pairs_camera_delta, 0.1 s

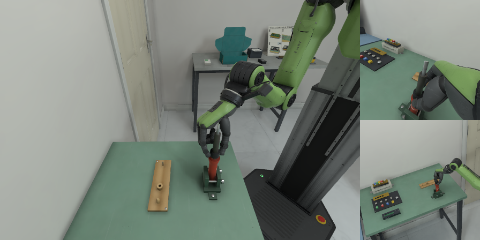R 94 86 448, 9 97 20, -98 12 -13, 12, tips 15 27 125, 15 65 126, 6 43 74, -10 40 66. Base. Camera 473, -2 -82 -57

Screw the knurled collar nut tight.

position x=+0 y=+0 z=+0 rotation rx=+1.6 ry=-1.5 rz=-0.7 grip=-12 thumb thumb_x=+0 thumb_y=+8 thumb_z=-2 index index_x=+1 index_y=-7 index_z=-2 middle middle_x=+0 middle_y=+0 middle_z=+0 ring ring_x=+0 ring_y=+0 ring_z=+0 | base forward=+0 left=+0 turn_left=+0.0
